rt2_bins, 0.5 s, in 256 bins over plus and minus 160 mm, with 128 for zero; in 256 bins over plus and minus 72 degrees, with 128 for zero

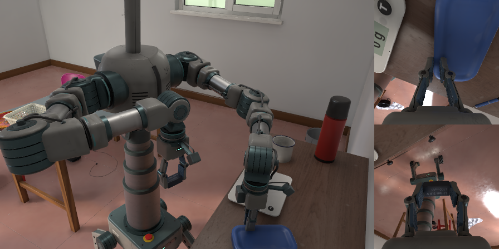R 384 -166 960, 0 0 -100, -15 -99 0, 49. L 572 -47 838, 1 0 -100, 72 -70 1, 11. Base. Camera 856 -610 1480, -61 64 -47, 72 69 2

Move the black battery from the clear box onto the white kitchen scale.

0 128 128 128 128 128 128 150 128 128 128 128 128 127 185 128 128 128
